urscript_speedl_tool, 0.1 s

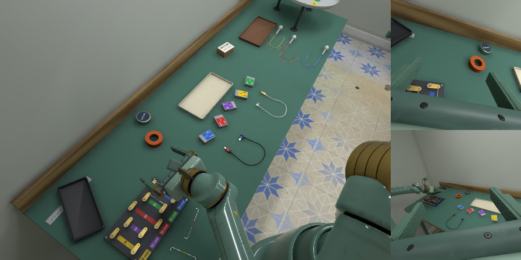R 582 394 602, -100 7 -6, -7 -6 100, 110. L -33 658 373, -64 48 60, 63 -13 77, 110. Camera 778, 8 80 60, 100 -9 0

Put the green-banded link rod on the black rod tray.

speedl(in_tool([0.000, 0.000, 0.000, 0.00, 0.00, 0.00]), a=5) # right
rq_move(0) # right
speedl(in_tool([-0.157, -0.120, -0.018, 0.37, -0.49, 0.14]), a=5) # left
rq_move(0) # left
